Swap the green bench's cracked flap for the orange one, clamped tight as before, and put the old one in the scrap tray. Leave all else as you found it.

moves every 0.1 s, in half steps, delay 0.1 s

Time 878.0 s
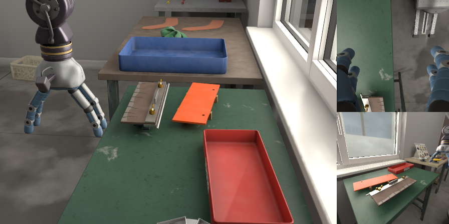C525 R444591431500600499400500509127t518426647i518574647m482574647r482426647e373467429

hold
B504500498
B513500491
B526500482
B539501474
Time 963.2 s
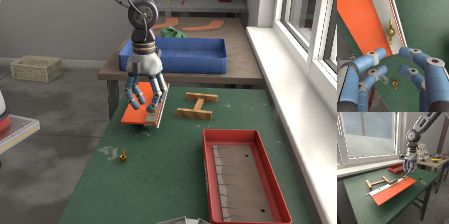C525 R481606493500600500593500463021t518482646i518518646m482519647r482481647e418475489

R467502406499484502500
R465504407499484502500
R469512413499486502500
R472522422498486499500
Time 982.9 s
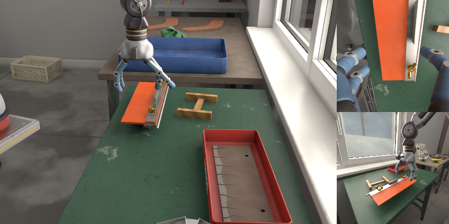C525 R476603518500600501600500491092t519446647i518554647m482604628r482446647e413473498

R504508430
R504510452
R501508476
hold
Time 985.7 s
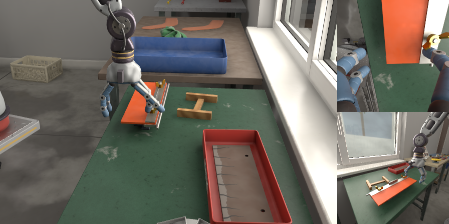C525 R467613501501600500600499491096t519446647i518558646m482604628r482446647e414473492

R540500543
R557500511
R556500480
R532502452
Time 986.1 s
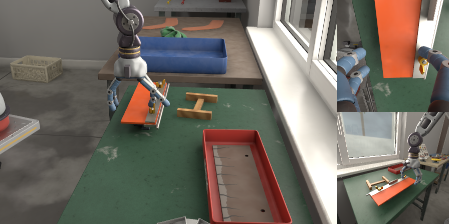C525 R473613509500600499600500491089t519446647i518551647m482604628r482446647e418475496

R503502441
R470500451
R447500474
R444500510
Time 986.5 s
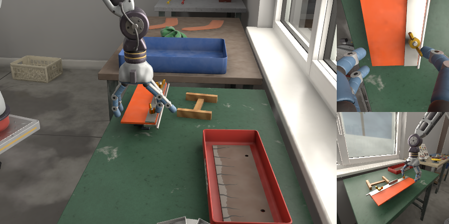C525 R475614499500600500600500491094t519446647i518556646m482604628r482446647e419475491

R457502540
R486502555
R517500556
R546500536
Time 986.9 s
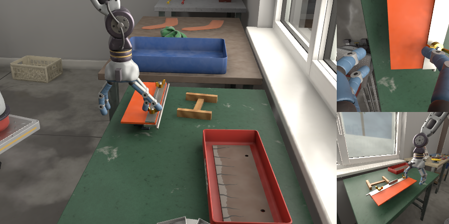C525 R466614505500600500600499491094t519446647i518556646m482604628r482446647e414473494

R559500505
R550502471
R528502448
R493500441
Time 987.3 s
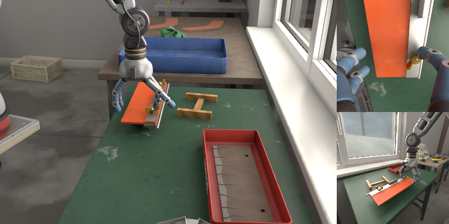C525 R476614507500600500600500491089t519446647i518551647m482604628r482446647e420476495

R463500453
R445500486
R444500517
R463502545
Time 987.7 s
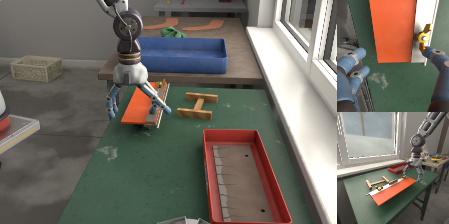C525 R471614498500600500600500491096t519446647i518558646m482604628r482446647e417474491

R490502558
R526502551
R552500530
R558500494
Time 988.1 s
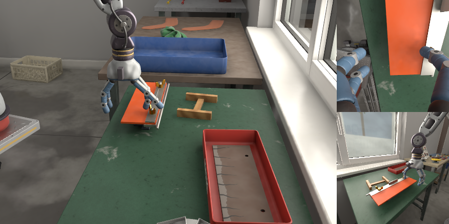C525 R468614508500600500600500491091t519446647i518553647m482604628r482446647e416474496

R548500464
R518500443
R486502443
R460500467
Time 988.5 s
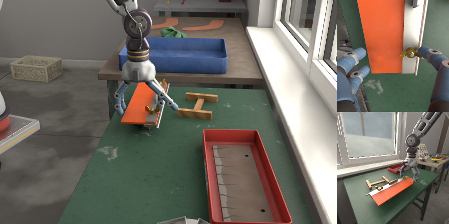C525 R477614503500600500600500491090t519446647i518552647m482604628r482446647e421476493

R448500495
R462500506
R483498502
R494482501
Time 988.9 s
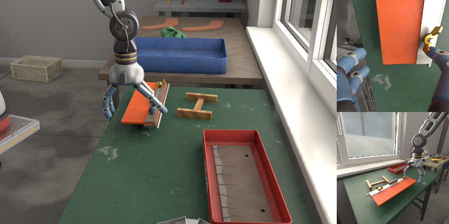C525 R469614499501600500600499491102t519446647i518564645m482604628r482446647e416474491

R499466502
R511464509
R529474515
R550488524
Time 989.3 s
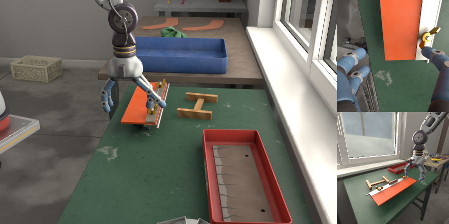C525 R470609500500600500600500491094t519446647i518556646m482604628r482446647e412472491

R565494530
R565498530
R554500524
R532500515
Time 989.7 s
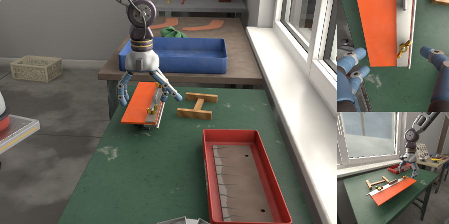C525 R482607505500600500600500491093t519446647i518554647m482604628r482446647e419475494

R512500504
hold
hold
R500510500500524500500t500492500i500498500m500469518r500501500
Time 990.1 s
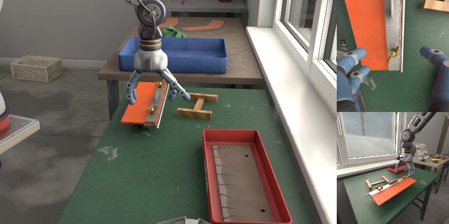C525 R486607507500600500600500491093t519446647i518554647m482604628r482446647e421477494

R500520500500546500500t500495500i500495500m500465519r500504500
R500526500500556500500t500501500i500492500m500468513r500508500
R500524500500556500500t500506500i500490500m500481504r500510500
R500524500500554500500t500506500i500489500m500487501r500511500
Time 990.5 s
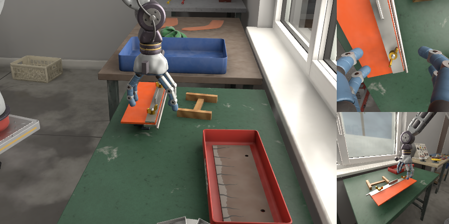C525 R486610507500600500594500465092t519442647i518550647m482571646r482450647e423478495

R500520500500548500500t500505500i500488500m500489500r500511500
R500514500500530500500t500506500i500488500m500489500r500511500
Rt500507500i500488500m500489500r500512500
Rt500509500i500489500m500489500r500512500
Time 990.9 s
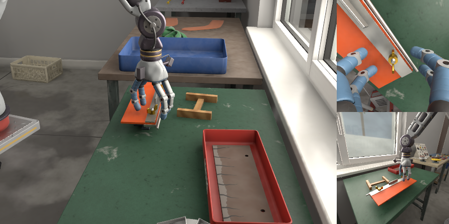C525 R486615507500600500577500436071t519450647i518536647m482555646r482463647e426480495

Rt500509500i500489500m500489500r500512500
Rt500509500i500490500m500489500r500507500
Rt500509500i500495500m500488500r500506500
Rt500510500i500496500m500488500r500504500
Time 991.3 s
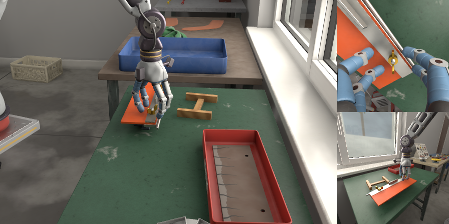C525 R486615507500600500577500436046t519461647i518523647m482542646r482477647e426480495

Rt500510500m500488500
Rt500511500m500489500
Rt500506500m500489500
Rt500506500m500495500
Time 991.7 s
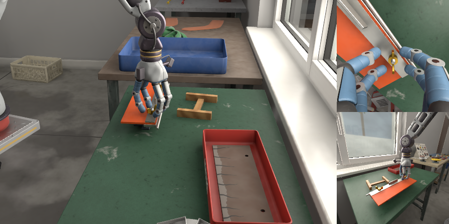C525 R486615507500600500577500436029t519474647i518519647m482528647r482480647e426480495

Rt500505500m500495500r500501500
R500500500500502500500t500506500i500496500m500495500r500504500
R497502500500504500500t500506500i500495500m500495500r500506500
Rt500506500i500495500m500495500r500506500
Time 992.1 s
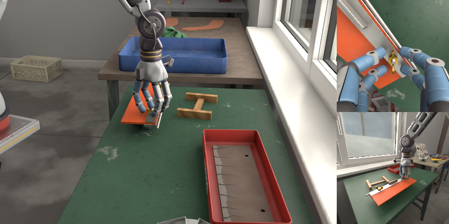C525 R486615507500600500576500436021t519482647i518518647m482520647r482482647e426480495

Rt500506500i500495500m500495500r500506500
Rt500506500i500495500m500495500r500506500
Rt500506500i500495500m500495500r500506500
Rt500506500i500495500m500495500r500506500
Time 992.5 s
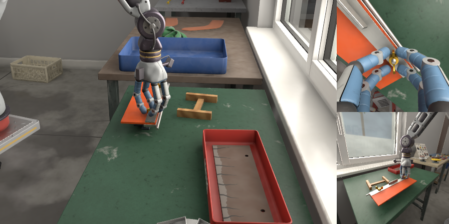C525 R486615507500600500576500435007t519489647i518512647m482514647r482489647e426480495

Rt500505500i500497500m500495500r500505500
Rt500501499i500500499m500495500r500504499
Rt500508496i500489495m500491496r500510495
Rt500518490i500474486m500477487r500524486
Rt500527484i500463477m500465477r500535475
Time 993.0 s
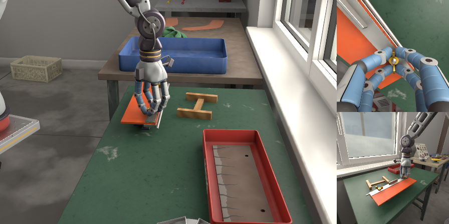C525 R486615507500600500576500435001t519493647i518510647m482510647r482494647e426480495

Rt500528482i500462474m500463475r500537473
Rm500464475
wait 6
R503498500500524500500
R503498500500562500500
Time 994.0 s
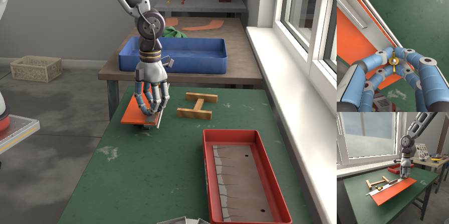C525 R486615507500600500576500435000t519495646i518508646m482509646r482495646e426480495

R500498500500586500500
R500498500500592500500
R501498498500594500500
R501498498500594500500
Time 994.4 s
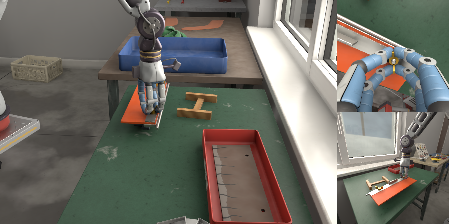C525 R486615507500600500532500405000t519495646i518508646m482509646r482495646e426480496

R500498497500572500500
R498498499500534500500i500465476r500535475
R498498499500510500500
hold
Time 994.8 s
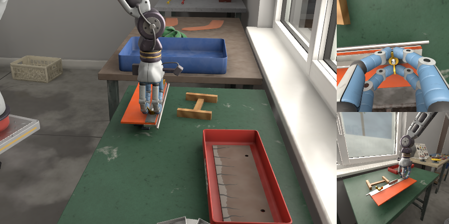C525 R486615507500600500485500401000t518493647i518506646m482510646r482497646e426480496

Rt500528483i500467478m500464476r500532477
Rt500514493i500483491m500481491r500517491
R500496497t501500500i500499500m500499500r500501500
Rt500499500i500501500m500501500r500499500
hold
Rt500501499i500501499r500500499
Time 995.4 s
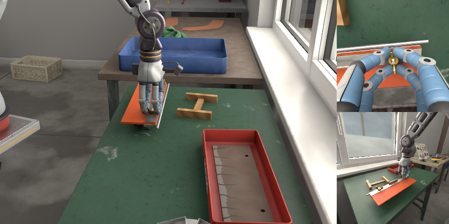C525 R486615507500600500484500401002t518490648i518508647m482512647r482494647e426480495

Rt500500499i500501500m500501500r500500499
R498486499t500496499i500505500m500505500r500495499
R500464500t500492498i500509500m500508499r500488499
R500458513500494500500t500491499i500510501m500508500r500487500
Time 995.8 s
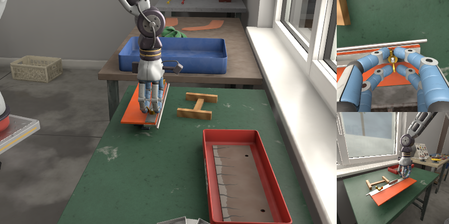C525 R486613507500600500483500401008t518487647i518511646m482515647r482491646e425479495

R503468532500482500500t500495500i500507501m500505500r500492501
R505482559500468500500m500501500
R506490583500456500500i500501500m500499500
R508496600500448500500t500501500
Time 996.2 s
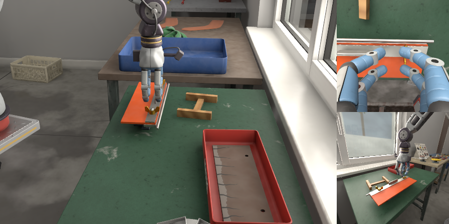C525 R487607516500600500500500400023t518480646i518519647m482520647r482481647e422477497

R508498607500446500500
R508500610500444500500
R509500609502444501500
R509502606502444501500
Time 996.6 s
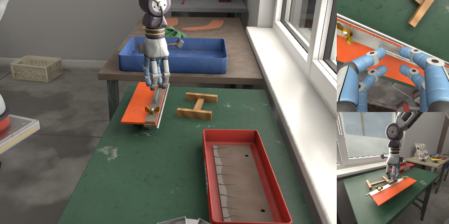C525 R489606538500600499540499408022t518481646i518519647m482519647r482481647e424481508

R509506603500446500500
R507514586500454500500
R505522562503466500500
R503530535503478500500
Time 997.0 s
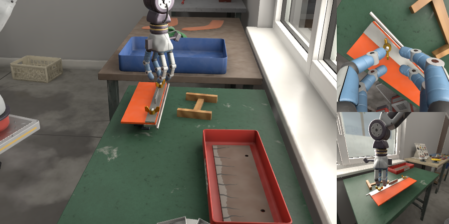C525 R491608558500600499570499429022t518481646i518519647m482519647r482481647e427487519

R502538514
R500530503
R498514499
hold
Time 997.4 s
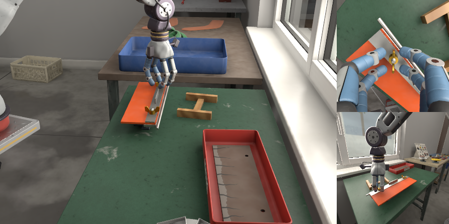C525 R491615561500600500575500433022t518481646i518519647m482519647r482481647e430491523

hold
R503500500500506500500t500502500i500498500m500498500r500502500
R503502500500512500500t500505500i500495500m500495500r500505500
R502502501500510500500i500495500r500505500
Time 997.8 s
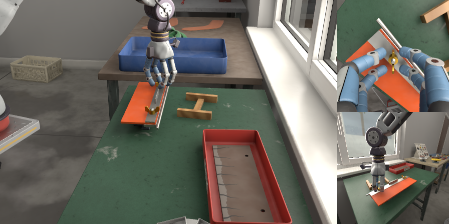C525 R491615561500600500573500431020t518482646i518518647m482518647r482482647e430491523

Rt500505500i500495500m500495500r500505500
Rt500505500i500495500m500495500r500505500
Rt500505500i500495500m500495500r500505500
Rt500505500i500494500m500495500r500505500
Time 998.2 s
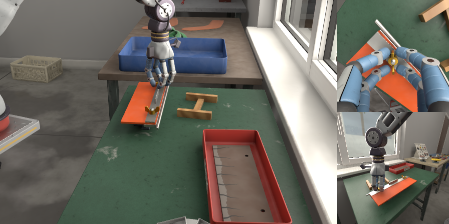C525 R491615561500600500570500429007t518489646i518512647m482512647r482488647e430491523

Rt500505500i500494500m500495500r500505500
Rt501500500i500499500m500495500r500506500
R500500500500506500500t500505497i500491495m500492496r500508496
R500502500500532500500t500516491i500476486m500478487r500522487
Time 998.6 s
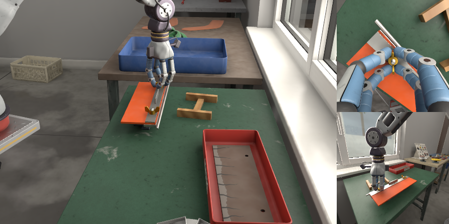C525 R491615561500600500570500429002t518491647i518509648m482509647r482492648e430491523

R500502500500560500500t500525485i500465477m500466477r500533477
R500498500500574500500t500527483i500464475m500463474r500535475
R500498500500578500500t500526484m500464475r500534476
R500498500500578500500
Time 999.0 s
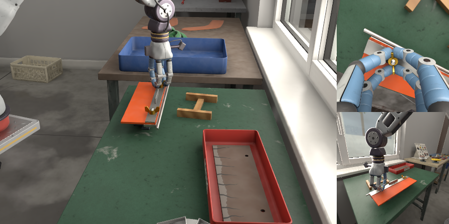C525 R491615561500600500534500406000t518493646i518506646m482508646r482494646e430491523

R500498500500574500500i500465476
R500498500500548500500
hold
hold
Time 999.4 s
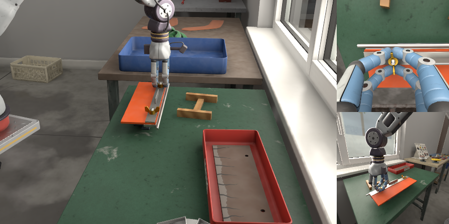C525 R491615561501600500492500400000t518492646i518506646m482508646r482495645e430491523

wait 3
R500496500
hold
hold
Rt500514493i500481490m500479489r500518490
R500494500t500499500i500499500m500499500r500501500
Ri500501500m500501500r500499500
hold
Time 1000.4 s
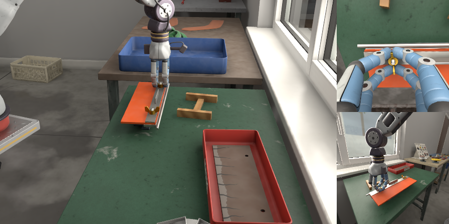C525 R491615561501600500493500400000t518491646i518506646m482509647r482494646e430491523

Rt500500499i500500499r500500499
R500496500i500500499m500500499r500500499
R498478499t500496499i500505499m500503499r500495499
R498456499t500491500i500511500m500508499r500489500
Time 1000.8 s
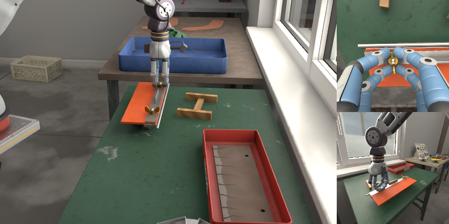C525 R491614561500600500492500400003t518489646i518508646m482512647r482493646e430491523

R494434498t500488501i500513501m500511500r500487501
R491422495t500489501i500513501m500512501r500486501
R478420486t500490501i500512501m500511501r500487501
R466426479t500490500i500512500m500511500r500488500
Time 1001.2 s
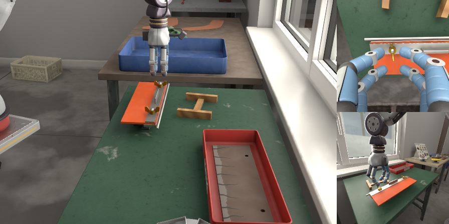C525 R490602561501600500492500400028t518477647i518521646m482522646r482480646e424485519

R450434469t500489500i500512500m500511500r500488500
R441442465t500489500i500511500m500512500r500488500
R439448461t500489500i500511500m500512500r500488500
R443456463t500489500i500511500m500512500r500489500
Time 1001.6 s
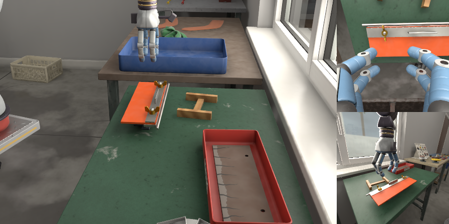C525 R481587555501600500492500400056t518464647i518535647m482535647r482465647e412475512

R454466472t501489500i500512500m500511500r500489500
R468476480t501489500i500512500m500511500r500489500
R483488489t500489500i500512500m500511500r500488500
Ri500509500m500509500r500491500
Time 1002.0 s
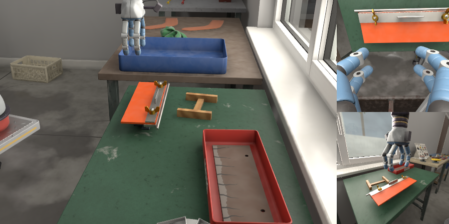C525 R471580549501600500492500400084t519449647i518549647m482549647r482451647e401469505

hold
hold
hold
hold
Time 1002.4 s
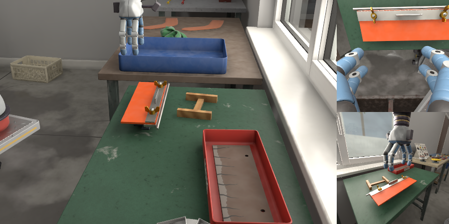C525 R470579548501600500492500400100t518442647i518558647m482558647r482443647e400469505

R500502500
hold
hold
hold
hold
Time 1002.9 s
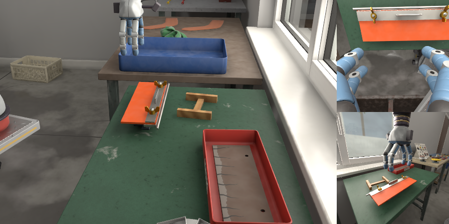C525 R470579548501600500492500400100t518442647i518558647m482558647r482443647e401469505

hold
hold
hold
hold
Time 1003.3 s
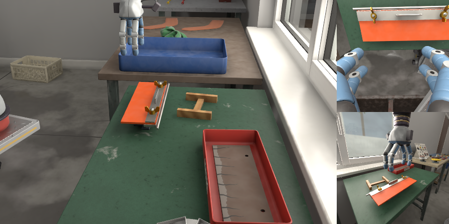C525 R470579548501600500492500400100t518442647i518558647m482558647r482443647e401469505

hold
